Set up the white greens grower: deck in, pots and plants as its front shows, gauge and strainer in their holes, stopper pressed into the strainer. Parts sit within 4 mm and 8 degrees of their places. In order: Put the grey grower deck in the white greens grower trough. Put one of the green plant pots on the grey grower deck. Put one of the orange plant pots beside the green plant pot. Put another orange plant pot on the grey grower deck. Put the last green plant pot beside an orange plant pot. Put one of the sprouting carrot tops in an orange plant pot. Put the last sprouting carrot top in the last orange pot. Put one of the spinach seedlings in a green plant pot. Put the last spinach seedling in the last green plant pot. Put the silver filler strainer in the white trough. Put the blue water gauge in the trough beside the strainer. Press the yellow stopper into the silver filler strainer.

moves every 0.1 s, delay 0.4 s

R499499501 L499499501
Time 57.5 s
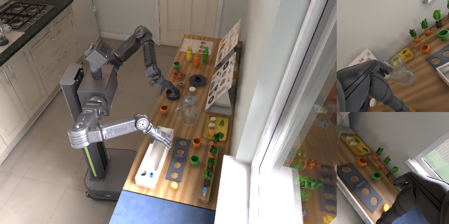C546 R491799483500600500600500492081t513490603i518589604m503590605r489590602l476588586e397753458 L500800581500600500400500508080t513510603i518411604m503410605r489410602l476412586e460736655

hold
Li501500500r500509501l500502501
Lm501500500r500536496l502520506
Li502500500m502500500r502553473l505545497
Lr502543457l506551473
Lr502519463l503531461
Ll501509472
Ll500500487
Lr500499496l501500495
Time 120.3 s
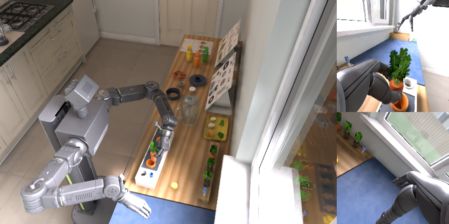C546 R467799390500600500597500476081t513490603i518589604m503590605r489590602l476588586e370753381 L478823482433571478469500595028t513481604i520440605m506441605r492465547l482465543e474795584

hold
hold
L500507502499500500500
L500516502
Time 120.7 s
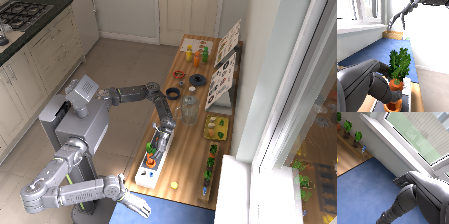C546 R467799390500600500597500476081t513490603i518589604m503590605r489590602l476588586e370753381 L476823481432571481472500596028t513481604i520440605m506441605r492465547l482465543e475795583

L501524502
L500528502499500499500
L500528502
L499526501
L499521501
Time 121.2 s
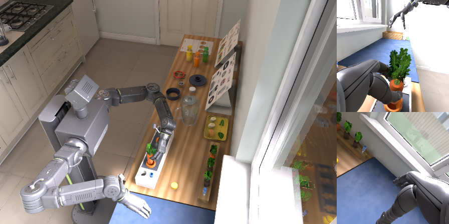C546 R467799390500600500597500476081t513490603i518589604m503590605r489590602l476588586e370753381 L476827482432571480472500596028t513481604i520440605m506441605r492465547l482465543e475797583

L499516501t501491498i500504499m499504499r500499500
L499510501t500497500i500502500m500501500
L499506501t500501500i500499500m500499500r500501500
L499502501t500501500i500499500r500501500
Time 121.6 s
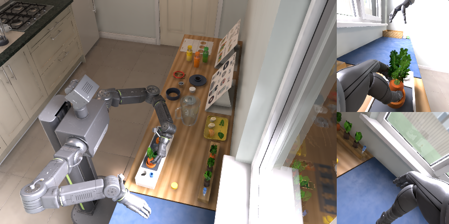C546 R467799390500600500597500476081t513490603i518589604m503590605r489590602l476588586e370753381 L476836482433571480472501596028t513481604i520440605m506441605r492465547l482465543e474802583

L499499501t500501500i500498500m500498500
L500497501t500502500i500497500m500497500
L502496502t500505500i500496500m500495500r500500501l500501501
Lt500504500l500500502
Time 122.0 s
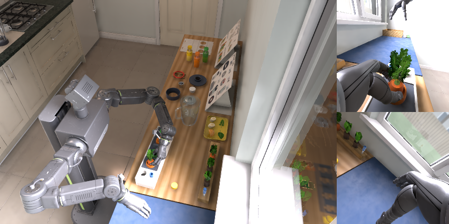C546 R467799390500600500597500476081t513490603i518589604m503590605r489590602l476588586e370753381 L476839482433571480472501596031t513483605i520439605m505439605r492465547l482465543e473803582

Lr500501505l500501503
Li500499500r500501504
L499499501l501502504
Lr499500504
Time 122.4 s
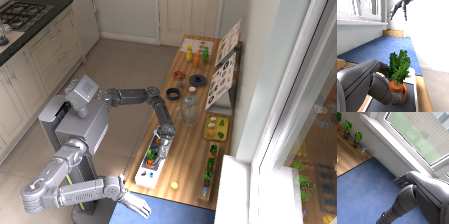C546 R467799390500600500597500476081t513490603i518589604m503590605r489590602l476588586e370753381 L477838482433571480472501596039t513487605i520435605m505435605r492465548l482465544e473803582

Lr500500502l500500501
Lr500500502l500500502
L500498501t500502500i500498500m500499500r500500501
L506492503
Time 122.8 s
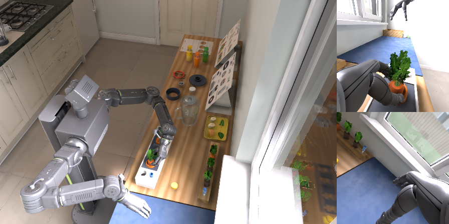C546 R467799390500600500597500476081t513490603i518589604m503590605r489590602l476588586e370753381 L477838482433571480472501596041t513487605i520434605m505434605r492466554l482467549e473803583

L515483506i500499500m500499500r500500501e503490499
L527474514500497500500e502485504
L537468522500493500500t500502500i500498500m500498500e499483511
L539474533500487500500e492485524
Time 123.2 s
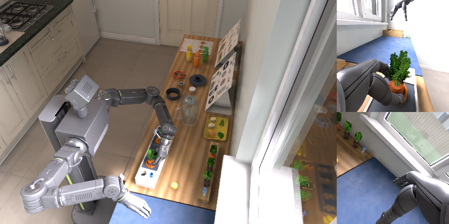C546 R467799390500600500597500476081t513490603i518589604m503590605r489590602l476588586e370753381 L477837482433571480472501596043t513488605i520433605m505433605r492466555l482467550e473802583

L537483541500481500500i500499500e485488534
L533493546500477500500e480491539
L531497547500475500500e477491540
L532499544500474500500
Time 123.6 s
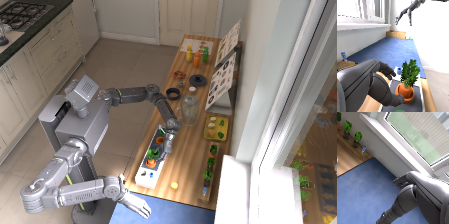C546 R467799390500600500597500476081t513490603i518589604m503590605r489590602l476588586e370753381 L488828488434571476466501594046t512490605i520431605m505432605r492466556l482467550e473798586

L534500540500474500500
L537500536500474500500
L539500532500474500500
L542499527500474500500
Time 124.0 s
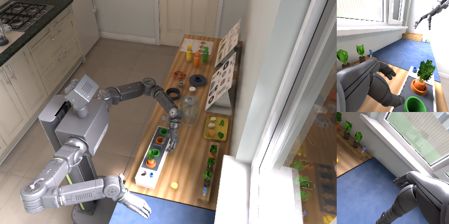C546 R467799390500600500597500476081t513490603i518589604m503590605r489590602l476588586e370753381 L499827502443571459442501582047t512491605i520431605m505431605r492466556l482467550e466794599

L544499523500474500500
L547500518500474500500
L548501514500474500500
L548503508500474500500e510492490
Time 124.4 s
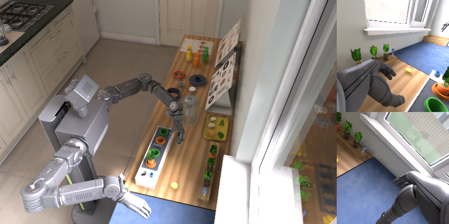C546 R467799390500600500597500476081t513490603i518589604m503590605r489590602l476588586e370753381 L512827512457571444421501561047t512491605i520431605m505431605r492466556l482467550e461793605

L548504503500474500500e514490485
L547507497500474500500
L546509492500474499500
L546511487501474499500
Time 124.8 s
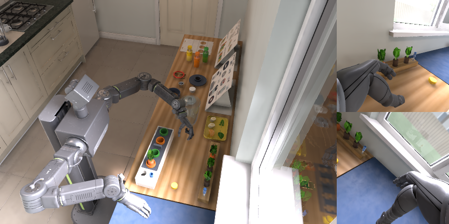C546 R467799390500600500597500476081t513490603i518589604m503590605r489590602l476588586e370753381 L528827517474571434407500536047t512491605i520431605m505431605r492466556l482467550e462791605

L545511482500474499500
L544511480500474499500
L542512479500475499500
L535510482500479499500
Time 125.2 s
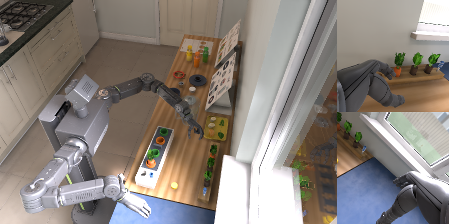C546 R467799390500600500597500476081t513490603i518589604m503590605r489590602l476588586e370753381 L544830516494571429400499508047t512491605i520431605m505431605r492466556l482467550e468788598

L527508486500483499500
L516505491
hold
hold
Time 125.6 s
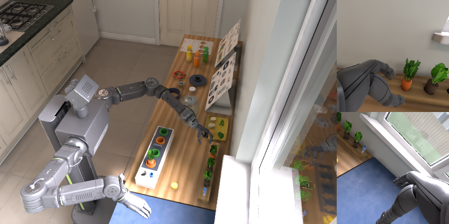C546 R467799390500600500597500476081t513490603i518589604m503590605r489590602l476588586e370753381 L559834509513571430402499481047t512491605i520431605m505431605r492466556l482467550e474791585

L499500500500499500500
hold
hold
L501505494t500498500i500501500m500501500
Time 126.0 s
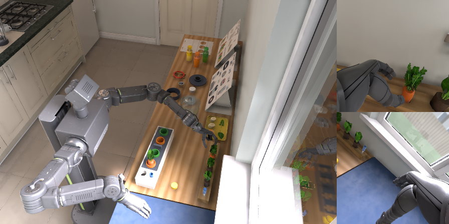C546 R467799390500600500597500476081t513490603i518589604m503590605r489590602l476588586e370753381 L564836507519571432404500473047t512491605i520431605m505431605r492466556l482467550e476793580

L502512487t500493500i500503500m500503500r500500499l500500499
L504518481t500498500i500501500m500501500r499500500l500500499e507507476
L505521479t500494499i500504499m500504499r500500499
L505521479t500501500i500501500m500501500r500500501l500500501
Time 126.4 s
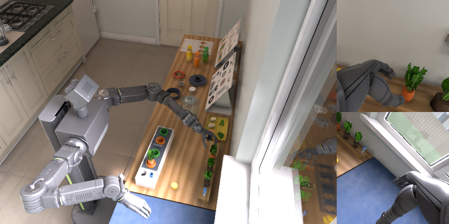C546 R467799390500600500597500476081t513490603i518589604m503590605r489590602l476588586e370753381 L564836507520571432404500472046t512490605i520431605m505431605r492466556l482467550e476793580

L504518481t500499500i500502500m500502500
L502513487t500496500i500505500m500504500
L501507493i500505500m500505500
L500503497t500496500i500505500m500505500
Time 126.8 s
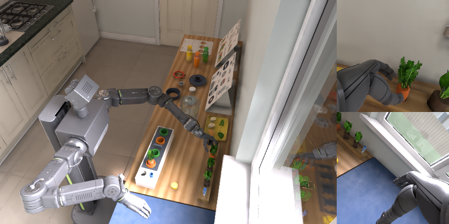C546 R467799390500600500597500476081t513490603i518589604m503590605r489590602l476588586e370753381 L566842500519571432404500472038t513485604i520435605m505435605r492466555l482467550e478796572

Lt500496500i500504500m500505500
Lt500499500i499500500m500501500r500500499
Lt500495499i499502499m500501499l500500499
Lt501490498i499504499m500503499r500500497l501500498
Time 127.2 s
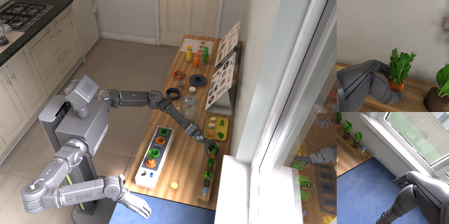C546 R467799390500600500597500476081t513490603i518589604m503590605r489590602l476588586e370753381 L567846497519571432404500472031t513483604i520439605m505439605r492466556l482467551e479798568

Lt501488497i500506499m500505498
Lr500500497l501500498
Lt500489498i499507499m500506499l501500498
L499494501r500500498
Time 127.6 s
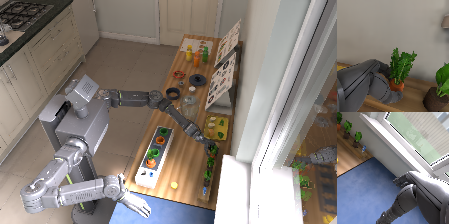C546 R467799390500600500597500476081t513490603i518589604m503590605r489590602l476588586e370753381 L567846496520571432404500472029t513481604i520439605m505440605r492466555l482467550e479798567

L499484501r500500498l500500498
L498468501
L497453501i500505499r500500498l500500498
L489447504500505500500e499473518
L476450509500512500500e496471529
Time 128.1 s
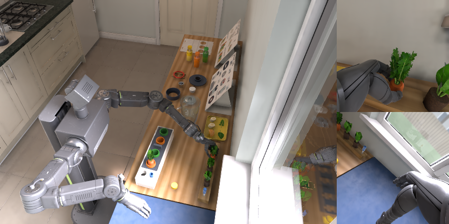C546 R467799390500600500597500476081t513490603i518589604m503590605r489590602l476588586e370753381 L567845496520571432404500472028t513481604i520440605m506440605r492466552l483467547e479798568

L464459514500518500500i499505499r500499498l500499499
L456469517500522500500
L452476518500525500500
L451481518500526500500
